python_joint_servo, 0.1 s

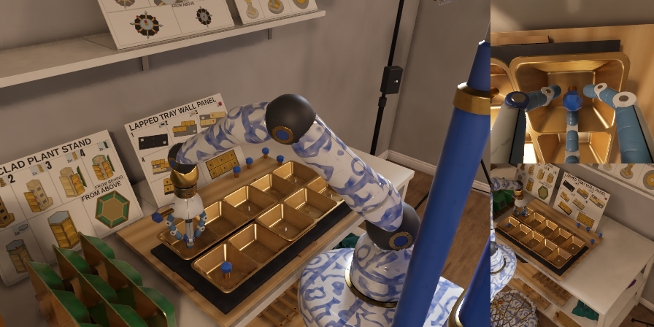R joints -45 39 -28 94 22 52 41, 516 210 80, 1 0 -100, 84 -54 1, 38, tips 0 -27 147, 24 14 146, -23 14 146. Torso joints 520. Base. Camera -183 722 810, 60 -63 -50, -72 -69 1
arm.servo_j([-0.777, 0.683, -0.488, 1.636, 0.382, 0.910, 0.713])
arm.gripper.move(0.038)
arm.move_thumb(0.000, -0.027, 0.147)
arm.move_index(0.024, 0.014, 0.146)
arm.move_middle(-0.023, 0.014, 0.146)
torso.move(0.520)
base.move(0.000, 0.000, 0.000)

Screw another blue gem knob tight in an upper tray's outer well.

arm.servo_j([-0.683, 0.658, -0.356, 1.634, 0.280, 0.892, 0.269])
arm.move_thumb(0.000, -0.026, 0.147)
